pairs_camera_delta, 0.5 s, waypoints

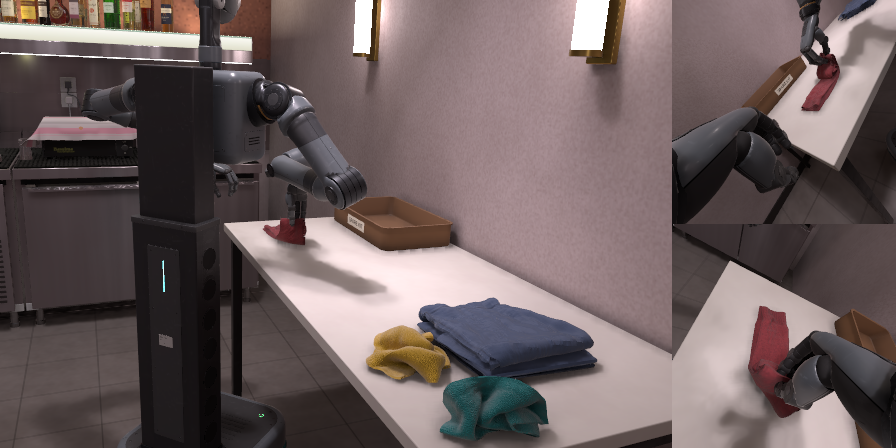R -142 -7 1969, -5 100 4, 2 -4 100, 3, tips 16 38 122, 24 57 125, 6 58 124, -13 52 121. L -411 -115 2229, 16 96 22, -98 13 16, 28, tips 17 -25 124, 26 -69 125, 6 -69 124, -15 -69 121. Base. Camera 1367, 4 -97 -25

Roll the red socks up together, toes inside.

R: position x=-7 y=+40 z=-24 rotation rx=+16.7 ry=+8.7 rz=+0.3 grip=-3 thumb thumb_x=+3 thumb_y=+12 thumb_z=-4 index index_x=-1 index_y=-9 index_z=-3 middle middle_x=+0 middle_y=-3 middle_z=-1 ring ring_x=+0 ring_y=+1 ring_z=+0 | L: position x=+0 y=+0 z=-1 grip=+1 thumb thumb_x=+0 thumb_y=+0 thumb_z=+0 index index_x=+0 index_y=+0 index_z=+0 middle middle_x=+0 middle_y=+0 middle_z=+0 ring ring_x=+0 ring_y=+0 ring_z=+0 | base forward=+0 left=+0 turn_left=+0.0
